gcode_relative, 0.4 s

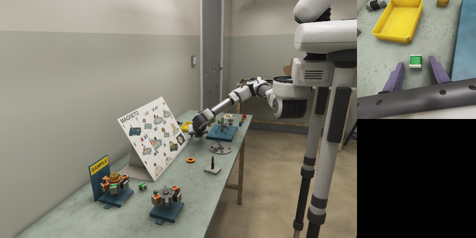R 712 -256 18, 32 -70 -64, -90 -43 1, 50. Base. Camera 295 989 551, 37 -87 -31, -92 -38 -4

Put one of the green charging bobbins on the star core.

G91 G1 X-0.3 Y0.1 Z-0.1 A0.0 B0.0 C0.0 S10.2
